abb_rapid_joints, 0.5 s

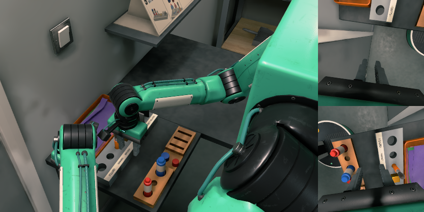R joints 28 11 -53 98 29 -105 -34, 483 -21 127, 0 -1 -100, 100 0 0, 42. L joints 28 34 -47 111 33 -93 -40, 534 178 175, 26 -1 -96, -96 1 -26, 20. Torso joints 845. Base. Camera 102 526 947, 33 -64 -69, -88 -47 2
T_ROB_R: MoveAbsJ [28.1,11.4,-52.6,97.7,29.3,-105.4,-34.4], vmax, fine, tool0;
T_ROB_R: g_MoveTo 42.4;
T_ROB_L: MoveAbsJ [28.4,33.7,-47.5,111.3,32.6,-93.3,-40.0], vmax, fine, tool0;
T_ROB_L: g_MoveTo 20.1;
Set_torso [845.2];
Set_base [0.0,0.0,0.0];

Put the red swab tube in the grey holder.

T_ROB_R: MoveAbsJ [22.4,8.8,-58.4,104.1,24.3,-107.7,-26.8], vmax, fine, tool0;
T_ROB_L: MoveAbsJ [28.5,33.7,-47.5,111.3,32.6,-93.3,-40.0], vmax, fine, tool0;
Set_base [0.0,0.1,0.0];
